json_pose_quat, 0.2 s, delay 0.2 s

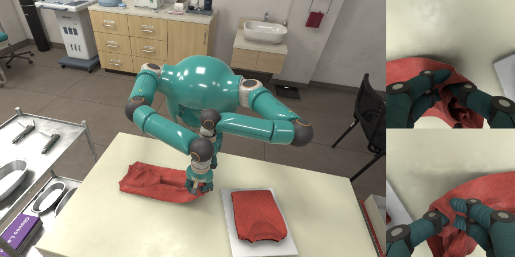R 535 100 841, -11 0 -99, 0 -100 0, 0, tips 0 -6 143, 12 6 144, -12 6 145. L 434 100 844, 9 0 -100, 24 97 3, 0, tips 0 5 141, 12 -7 144, -12 -7 145. Base. Camera 1024 155 1545, -75 -14 -64, -22 97 5
{"right": {"position": [0.535, 0.100, 0.841], "rotation": [0.000, -0.999, -0.002, 0.053], "gripper": 0.000, "thumb": [0.000, -0.006, 0.143], "index": [0.012, 0.006, 0.144], "middle": [-0.012, 0.006, 0.145]}, "left": {"position": [0.434, 0.100, 0.844], "rotation": [0.045, 0.123, 0.991, 0.008], "gripper": 0.000, "thumb": [0.000, 0.005, 0.141], "index": [0.012, -0.007, 0.144], "middle": [-0.012, -0.007, 0.145]}, "base": [0.000, 0.000, 0.000]}

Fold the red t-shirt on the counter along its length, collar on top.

{"right": {"position": [0.536, 0.075, 0.874], "rotation": [0.016, -0.999, -0.003, 0.052], "thumb": [0.000, 0.016, 0.130], "index": [0.012, -0.010, 0.136], "middle": [-0.012, -0.011, 0.136]}, "left": {"position": [0.434, 0.074, 0.876], "rotation": [0.041, 0.140, 0.989, 0.023], "thumb": [0.000, -0.014, 0.130], "index": [0.012, 0.010, 0.136], "middle": [-0.012, 0.010, 0.136]}}
